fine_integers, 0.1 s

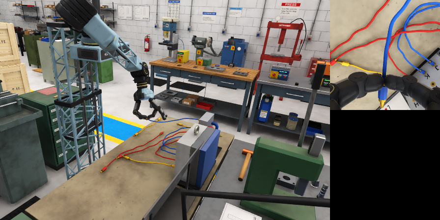R 476 -125 199, 28 -18 -94, 90 39 20, 0, tips 0 -14 158, 30 102 174, 0 9 160, -30 94 176. Base. Camera 925 -1160 746, -29 87 -40, 94 34 5
47599,-12500,19874,15720,23191,187,0,0,-1414,15782,3034,10236,17378,0,881,16005,-3034,9438,17625,0,0,0

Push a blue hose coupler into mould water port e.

50306,-12527,19964,13900,24307,949,0,0,-560,15269,3034,10824,16996,0,-489,15191,-3034,9534,17644,12,0,-1
